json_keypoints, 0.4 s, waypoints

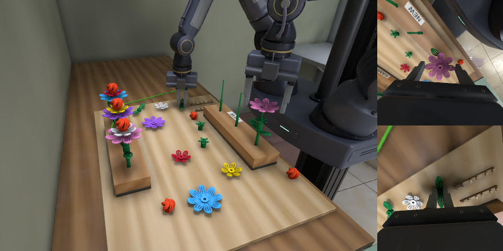R 396 -258 26, 0 0 -100, -91 41 0, 14. L 310 97 177, 0 0 -100, -68 73 0, 77. Base. Camera 681 511 432, -32 -79 -53, -93 37 2
{"right": {"points": [396.2, -258.1, 146.4, 411.6, -265.1, 26.3, 380.4, -251.0, 26.4]}, "left": {"points": [309.1, 97.4, 297.2, 276.3, 132.9, 177.1, 342.9, 61.9, 177.4]}, "base": [0.0, 0.0, 0.000]}

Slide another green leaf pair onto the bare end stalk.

{"right": {"points": [396.3, -258.3, 146.3, 410.9, -264.9, 26.3, 381.0, -251.4, 26.4]}, "left": {"points": [308.6, 98.0, 292.9, 275.8, 133.4, 172.7, 342.3, 62.6, 173.0]}}
